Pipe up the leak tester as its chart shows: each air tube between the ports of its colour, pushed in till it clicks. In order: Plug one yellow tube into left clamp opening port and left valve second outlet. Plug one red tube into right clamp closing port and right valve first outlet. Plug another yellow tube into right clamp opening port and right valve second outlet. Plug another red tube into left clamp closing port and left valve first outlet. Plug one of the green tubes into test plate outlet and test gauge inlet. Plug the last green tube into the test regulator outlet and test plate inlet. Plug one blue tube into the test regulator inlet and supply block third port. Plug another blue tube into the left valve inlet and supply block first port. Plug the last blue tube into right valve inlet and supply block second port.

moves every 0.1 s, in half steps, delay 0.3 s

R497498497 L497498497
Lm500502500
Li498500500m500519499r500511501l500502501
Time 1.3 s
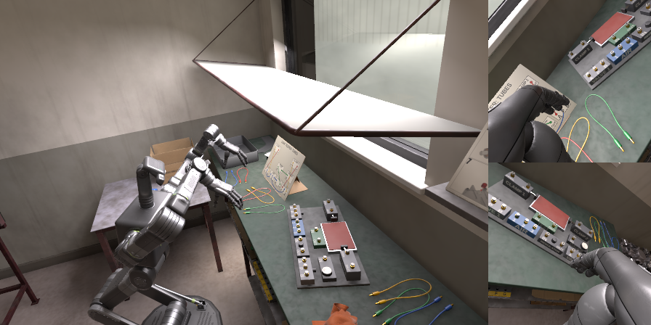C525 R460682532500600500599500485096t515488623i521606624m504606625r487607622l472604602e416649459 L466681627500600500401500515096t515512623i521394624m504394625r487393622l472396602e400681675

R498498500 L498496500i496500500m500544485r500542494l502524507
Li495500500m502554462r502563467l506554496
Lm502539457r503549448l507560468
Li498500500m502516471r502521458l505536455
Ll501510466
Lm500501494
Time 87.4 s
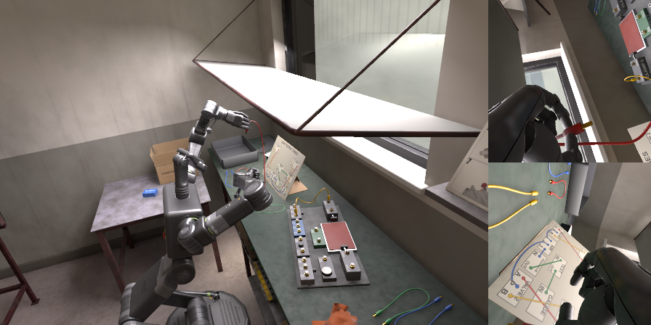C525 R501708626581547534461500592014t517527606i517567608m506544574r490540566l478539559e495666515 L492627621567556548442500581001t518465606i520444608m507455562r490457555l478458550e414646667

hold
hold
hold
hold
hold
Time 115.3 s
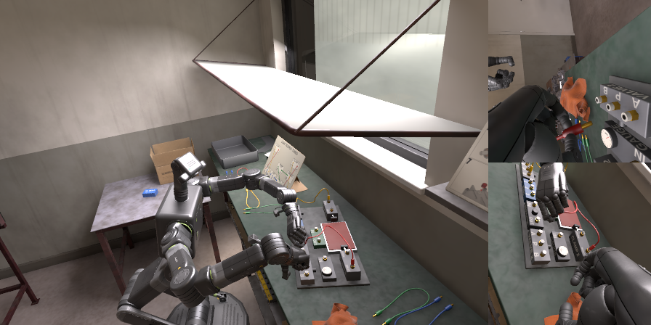C525 R518700443498600502565500576014t517526606i517567607m506544574r490540566l479539560e435682422 L540722499562568461553500585001t518466606i519444607m507455562r490457555l478458550e488693605

L496510502
hold
hold
hold
hold
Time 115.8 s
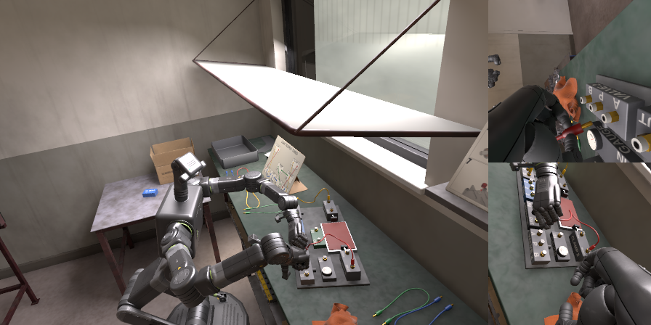C525 R518700443498600502565500576014t517526606i517567607m507544574r490540566l479539560e435682422 L541729499562568461553500585001t518466606i519444607m507455562r490457555l478458550e489697605

L499498503
L498506501498500496500
L497516497495500494500
L497520497493500490500
L497516499494500492500
L496508502497500493500
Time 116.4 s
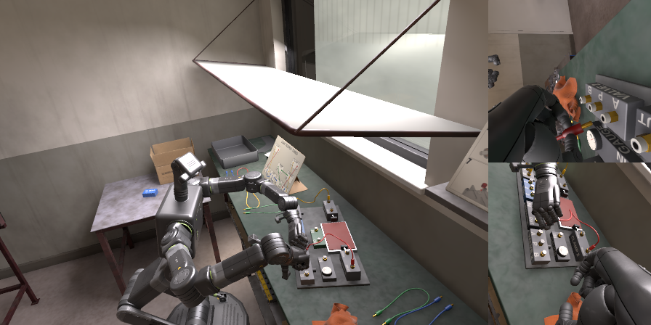C525 R518700443498600502565500576014t517526606i517567607m507544574r490540566l479539560e435682422 L541731498563567460553500585001t518466606i519444607m507455562r490457555l478458550e489699606

hold
hold
hold
hold
L497502499
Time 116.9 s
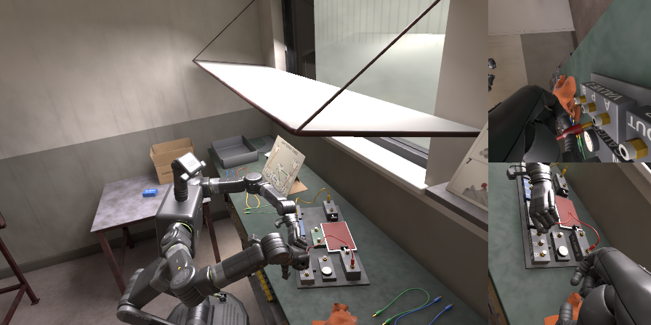C525 R518700443498600502565500576014t517526606i517567607m507544574r490540566l479539560e435682422 L541733498566562459553500585001t518466606i519444607m507455562r490457555l478458550e489701607

L497506499
L496508500
L496508502
L494504505
L492500510
L490500511t502488494i502511494
L491502513t503486493i503513493l500500501
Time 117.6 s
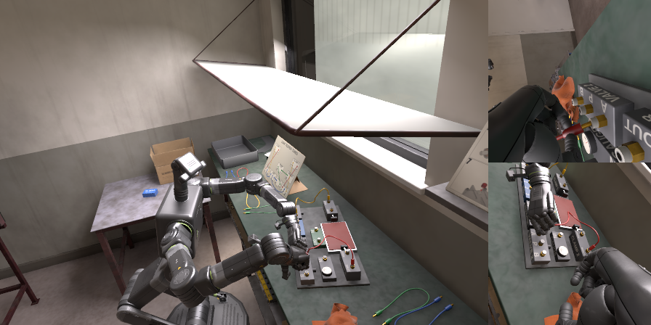C525 R518700443498600502565500576014t517526606i517567607m507544574r490540566l479539560e435682422 L540735498566562458553500585001t518466606i519444607m507455562r490457555l478458550e489702607

L491504513t503484491i503515491
L491504513t503482489i504517489
Lt503481488i504519487
L496504506501500502500t503480487i505520486
hold
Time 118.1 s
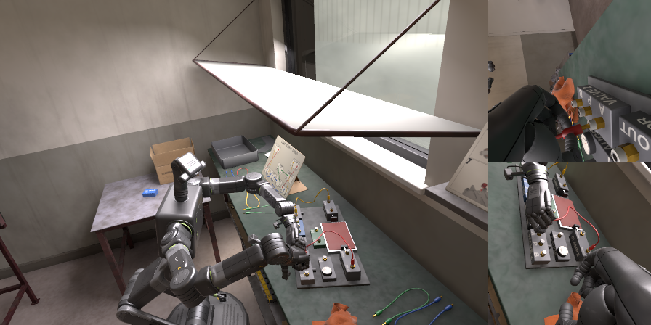C525 R518700443498600502565500576014t517526606i517567607m507544574r490540566l479539560e435682422 L539735499566562458553500585001t518465606i518443608m507455562r490457555l478458551e489701610

hold
hold
hold
hold
L498510505
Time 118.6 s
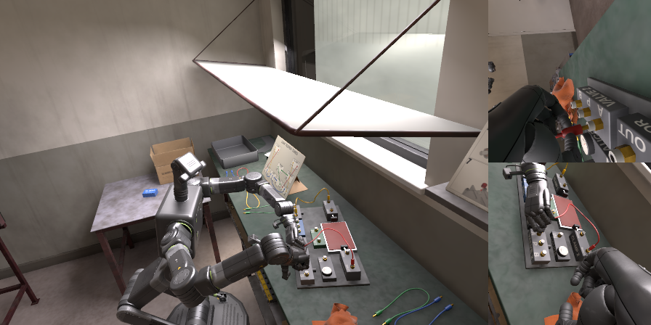C525 R518700443498600502565500576014t517526606i517567607m506544574r490540566l479539560e435682422 L538735500566562458553501585001t518465606i518443608m507455562r490457555l478458551e489701610

L499516507
L499524507
L500528509e498510501
L500534509
L500536511
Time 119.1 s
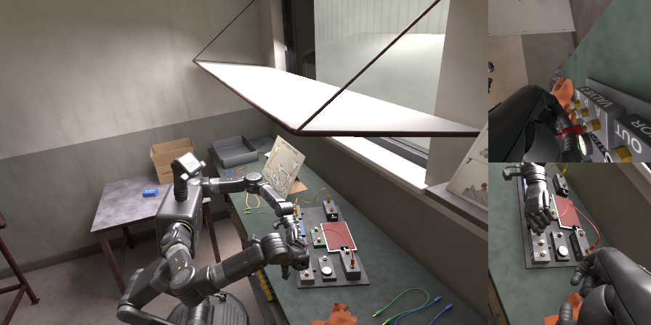C525 R518700443498600502565500576014t517526606i517567607m506544574r490540566l479539560e435682422 L538737500566562458553501585000t518465606i518443608m507455562r490457555l478458551e489702610

L503532507
L504526505t504479487i505522484
hold
hold
hold
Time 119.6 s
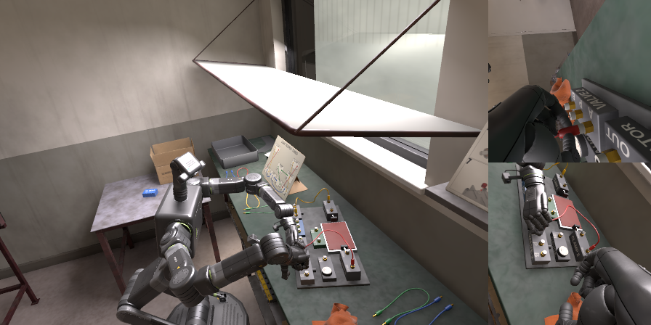C525 R517700443498600502565500576014t517526606i517567607m506544574r490540566l479539560e435682422 L538739500566562458553502585000t516464605i518442609m507455562r490457555l478458551e488704610

L500512504
R501498502 L497502503
L496498502
L498494501
L498496501
L496500502t504479488m500500501
